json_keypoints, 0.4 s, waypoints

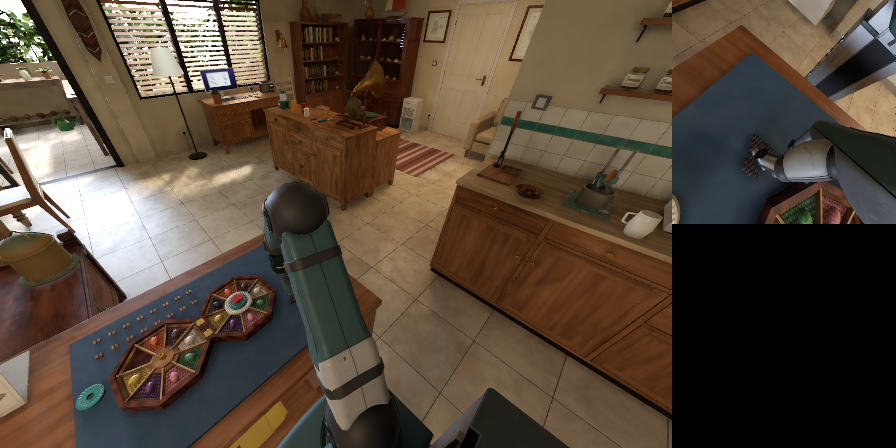R 525 -152 928, 54 -7 -84, -83 13 -55, 0, tips 58 46 114, 20 45 119, 5 40 64. Base. Camera 3 113 1650, 57 -55 -61, -70 -72 0
{"arm": {"points": [460.1, -143.8, 1028.6, 533.3, -153.6, 933.5, 516.7, -151.0, 922.6], "thumb": [58.2, 45.9, 114.5], "index": [20.4, 45.3, 119.4], "middle": [5.5, 39.9, 63.6]}, "base": [0.0, 0.0, 0.000]}

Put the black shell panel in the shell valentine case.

{"arm": {"points": [459.3, -145.5, 975.9, 532.6, -154.9, 880.8, 516.0, -152.4, 869.9], "thumb": [58.2, 45.7, 114.5], "index": [20.4, 45.1, 119.3], "middle": [5.5, 40.0, 63.6]}, "base": [0.2, 0.0, 0.000]}
